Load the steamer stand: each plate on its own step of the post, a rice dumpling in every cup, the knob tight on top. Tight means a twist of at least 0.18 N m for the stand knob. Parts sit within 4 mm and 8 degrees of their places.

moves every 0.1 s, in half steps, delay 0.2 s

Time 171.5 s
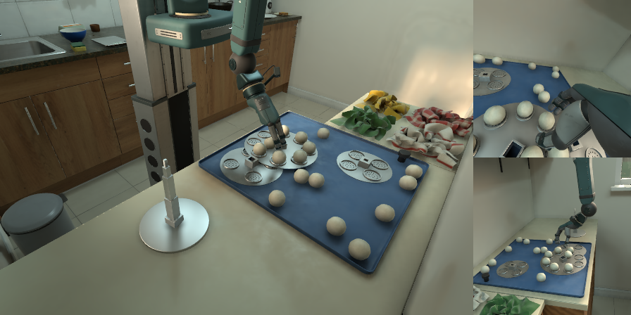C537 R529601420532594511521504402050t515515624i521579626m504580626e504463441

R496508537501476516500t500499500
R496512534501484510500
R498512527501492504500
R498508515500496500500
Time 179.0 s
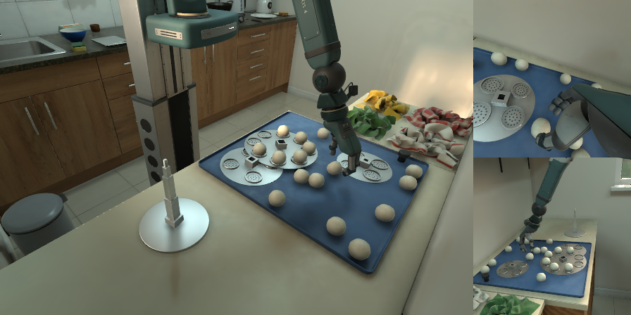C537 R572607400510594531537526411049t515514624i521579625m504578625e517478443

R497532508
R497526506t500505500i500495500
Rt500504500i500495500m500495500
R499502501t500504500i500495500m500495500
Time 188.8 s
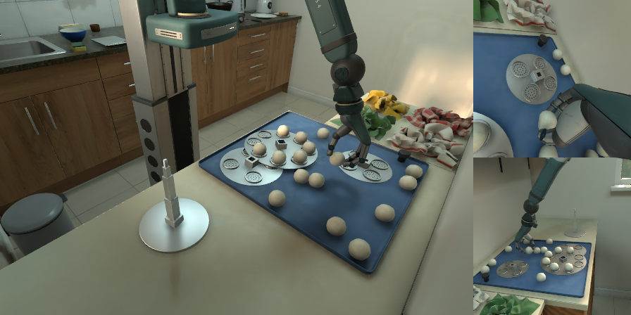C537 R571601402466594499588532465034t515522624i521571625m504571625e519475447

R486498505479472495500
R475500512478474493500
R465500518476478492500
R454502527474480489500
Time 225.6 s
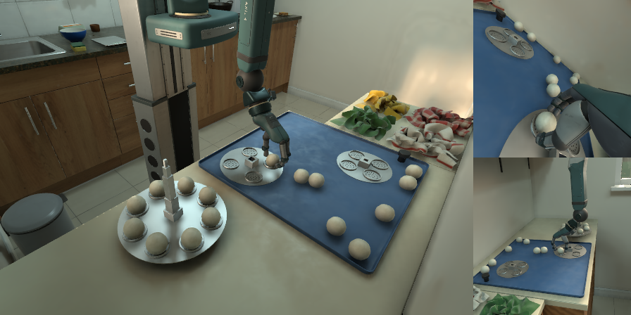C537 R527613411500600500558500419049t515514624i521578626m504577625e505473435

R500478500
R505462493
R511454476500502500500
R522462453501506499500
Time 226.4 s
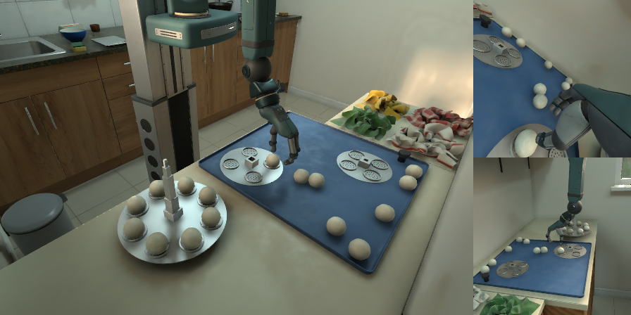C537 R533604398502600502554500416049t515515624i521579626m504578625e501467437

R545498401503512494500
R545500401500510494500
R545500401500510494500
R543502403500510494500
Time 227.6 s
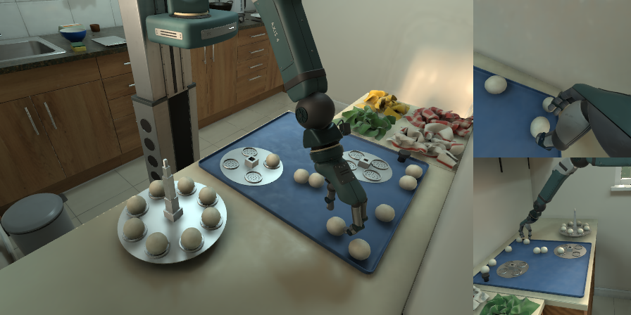C537 R556608350509599505540501409049t515515624i521579626m504578625e503495427

R500506500
R500518500
R500528500t500506500i500495500m500495500
R500532500
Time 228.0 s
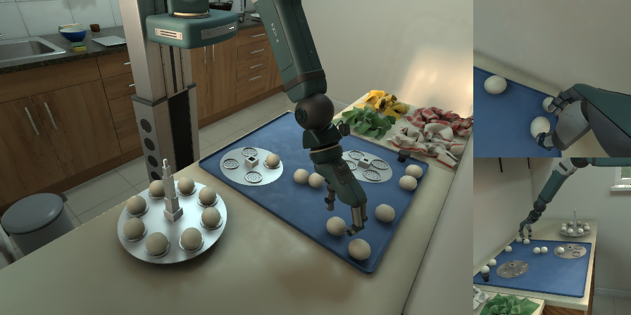C537 R556609350509599504540500408049t515515624i521579626m504578625e503496426

R499526501t500506500i500494500
Rt500501500i500494500m500495500
R500502500t500498500i500494500m500495500
Ri500499500
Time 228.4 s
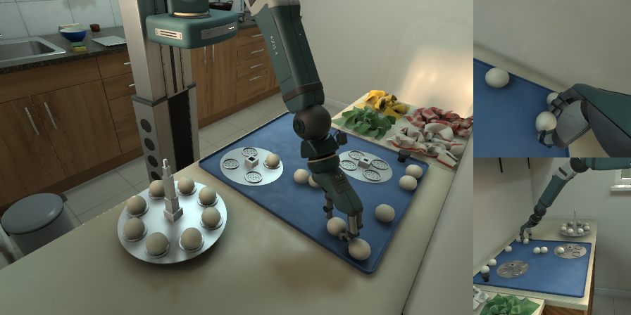C537 R556614350509599504540500408038t515520624i521574626m504573625e503500426

Rm500495500
Rt500502500i500497499m499500500
Rt500505500i499495499m500499500
R500494500m500500499
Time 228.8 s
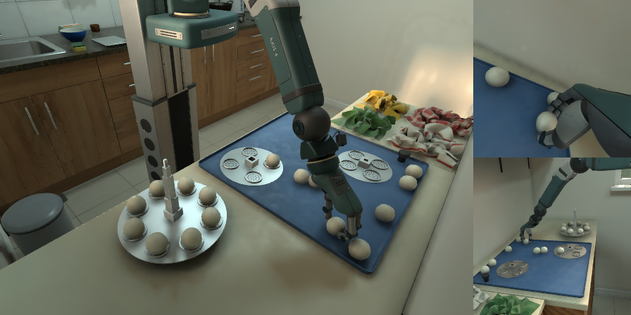C537 R556614350509599504540500408038t515518624i522572626m504569625e503501426

R499480501m500499499
R490470510
R472472526500502500500
R453482546500504500500m500499500
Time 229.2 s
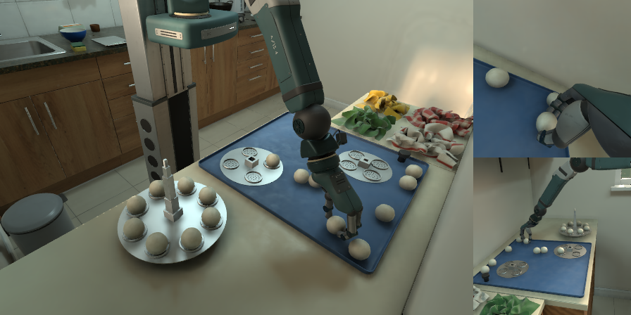C537 R556612350509599504540500408035t515519625i521569625m504569625e503496426

R437490564500504500500
R426492574500504500500
R422494575501506501500t500505499i500496500m500498500
R422496575501506501500
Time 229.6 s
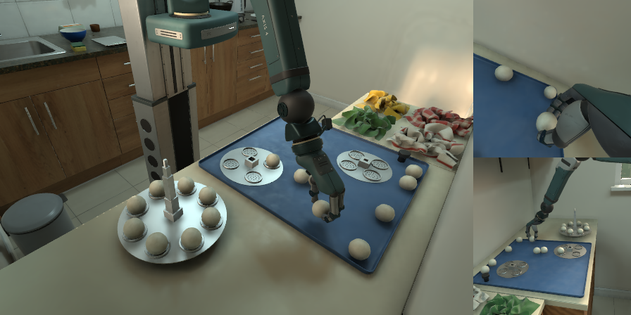C537 R545608362510599503538499407035t515519625i521569625m504569625e499481428

R424496573501506501500
R424496573501508501500
R422496575501508501500
R422494575501508501500
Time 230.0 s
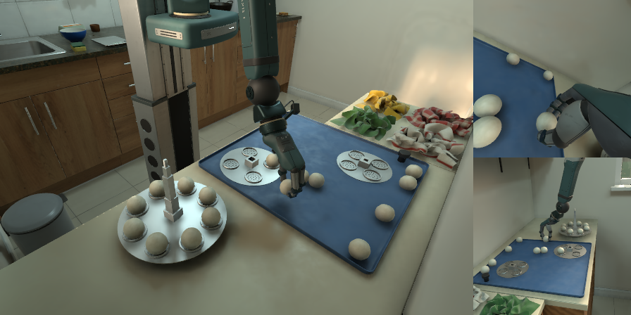C537 R528607378510599503534499406033t515520624i521569626m504568625e494471430

R422494575501508501500
R424496573501510501500
R424496573501510501500
R429500568501510501500
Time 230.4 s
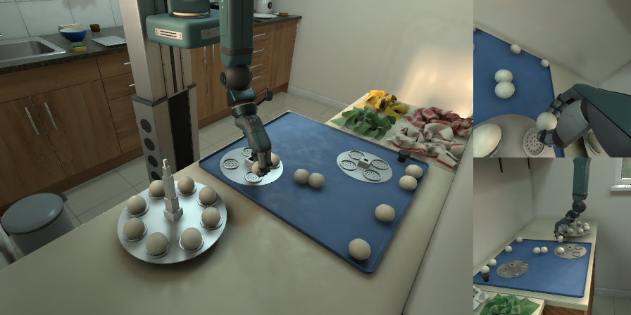C537 R511605395510599502528499404033t514520624i521568626m504568625e489466430

R443506556500510500500
R459516538500508500500
R481526518
R494526505
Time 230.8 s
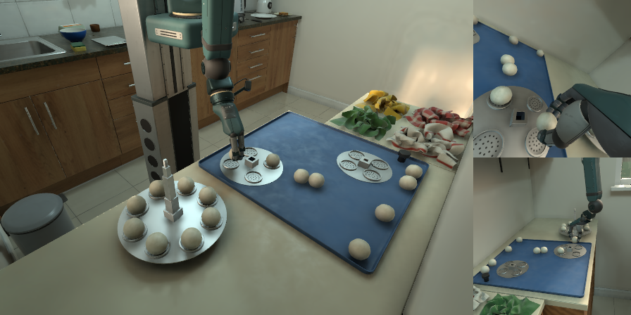C537 R497606408511599501520499402033t514520624i521568626m504568625e484467428

R499514499501500501500
R499504499
hold
hold
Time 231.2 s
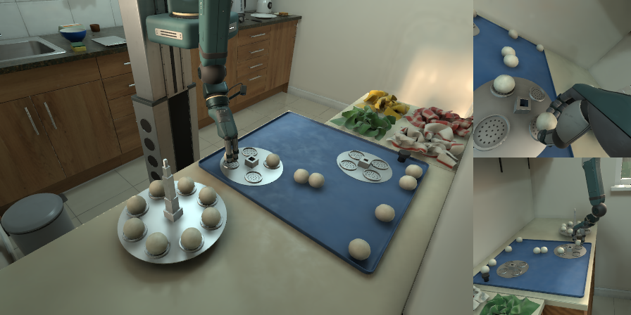C537 R496610410510599502520500402033t514520624i521568626m504568625e484470426

R501506499
R501512499
R501514499
R500514497t500503500
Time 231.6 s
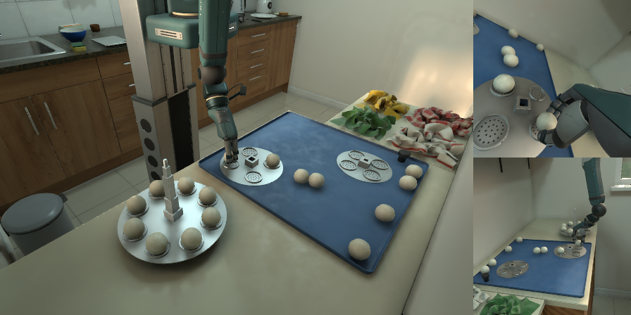C537 R496611410510599502520500402033t514520624i521568626m504568625e485472425

Rt500501500i500499500m500499500
R500504500t500499500i500501500m500501500
Rt500497500i500504500m500504500
Rt500495500i500506500m500506500
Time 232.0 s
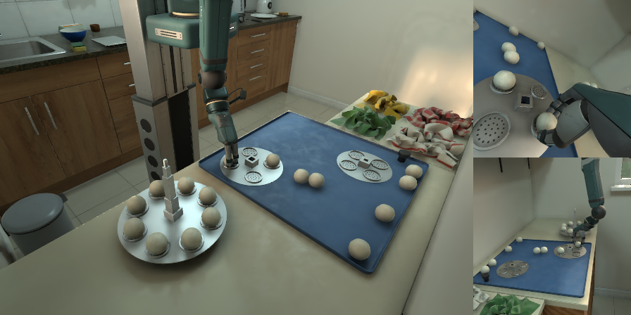C537 R496613409510599502520500402033t514520624i521568626m504568625e485474424

Rt501492500i500511500m500510500
Rt501496500i500508500
Rt501499500
Ri500501499
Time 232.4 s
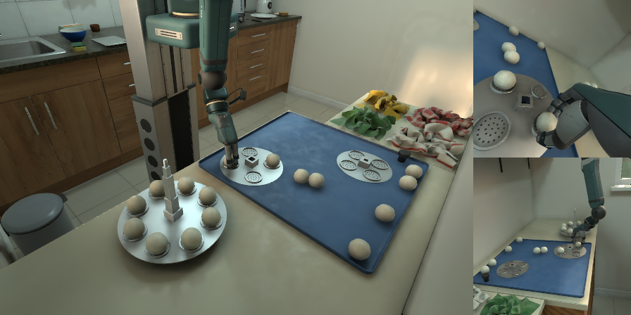C537 R496614409510599502520500402047t515514624i521576626m504576625e485474424

R500490500
R500474500t500501500
R510462496500498500500
R525456488499492501500
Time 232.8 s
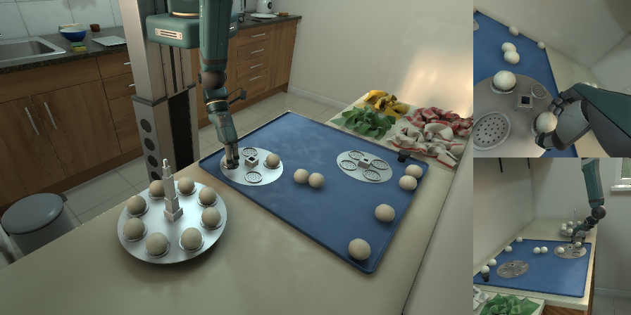C537 R496612409510599502520500402049t515514624i521579625m504579625e484471425

R550466475497484503500
R576484462497478506500
R594496454497474506500
R600498451496474504500
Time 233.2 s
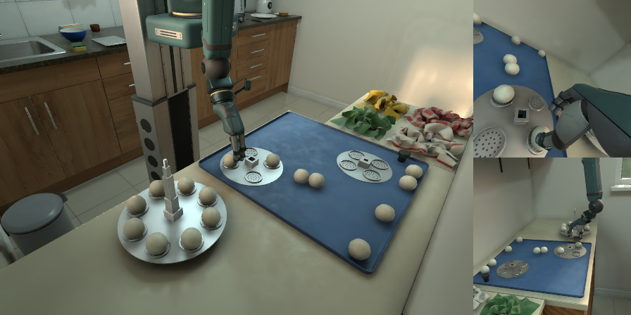C537 R503604405509600501528499404049t515515624i521579625m504579625e489464431

R602498452494474505500
R602498452493476504500
R601500453494478503500
R601500453494480503500
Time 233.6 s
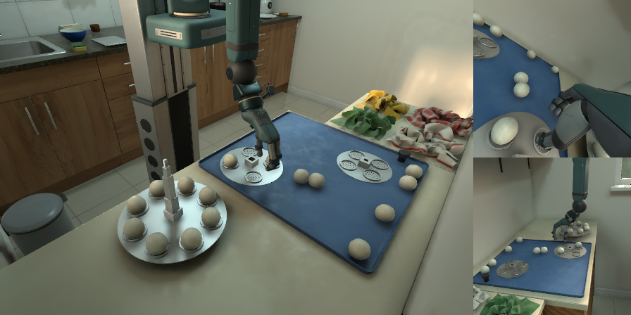C537 R525604394504600499547497412049t515515624i521579625m504579625e498467434

R601500453494480503500
R601500453493480504500
R598500453491482503500
R598498453493484501500
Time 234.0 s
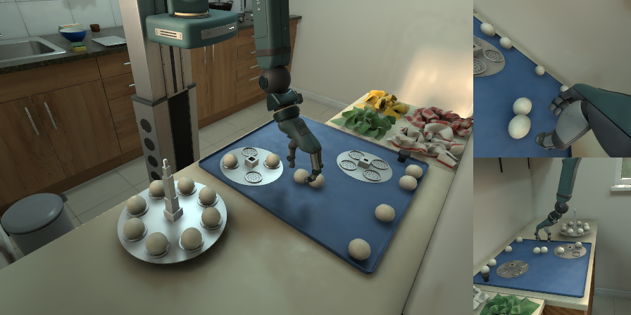C537 R547604383501600496560496420049t515515624i521579625m504579625e505473435

R599498454493484501500
R600500451493484501500
R597504451493486501500
R594510454493488501500
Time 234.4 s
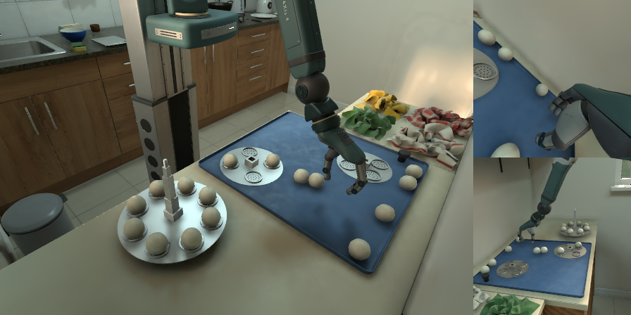C537 R568604372500600491570494429049t515515624i521579625m504579625e512485436

R578514463494490500500
R553516475
R529512487
R510506493
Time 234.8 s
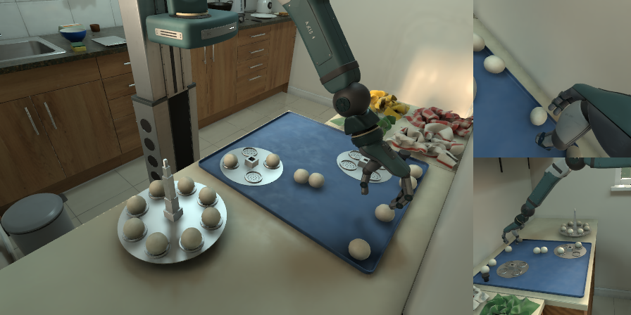C537 R587606363499599487576493435049t515515624i521579625m504579625e517502436

R501502499499500499500
hold
hold
R501514499
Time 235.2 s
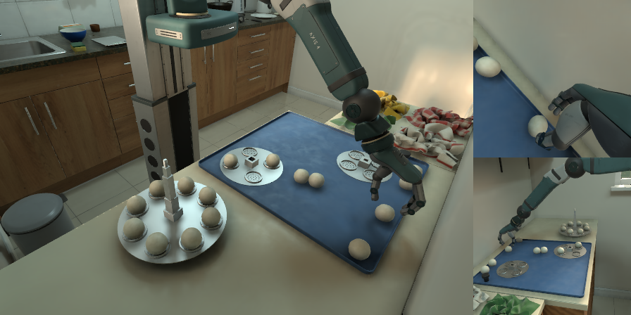C537 R589607362500599487576492436049t515515624i521579625m504579625e517504436

R502528496t500505500i500495500m500495500
R500534497
R501530499t500505500m500495500
R500518500t500504500i500496500m500495500
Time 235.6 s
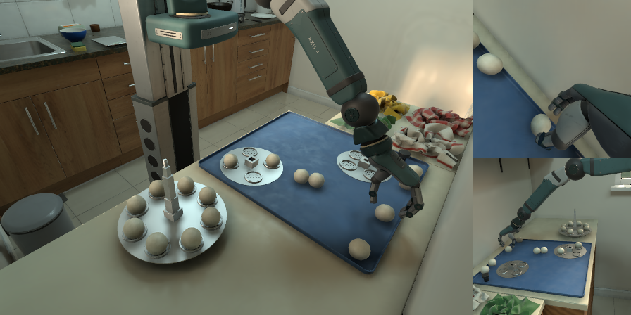C537 R589611361500599487576492436045t515517624i521577625m504577625e517510436

Rt500499500i500496500m500495500
Ri500496500m500495500
R500500500t500501500i500501500m501500500
Rt500506499i501500500m500501500
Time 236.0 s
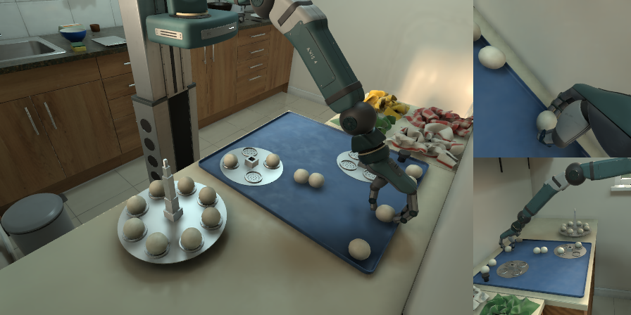C537 R589614361500599487576491436038t515519625i521572625m504571625e517512436

hold
R500498500i500498500m500499500
R500484500t500503500m500497499
R499468501
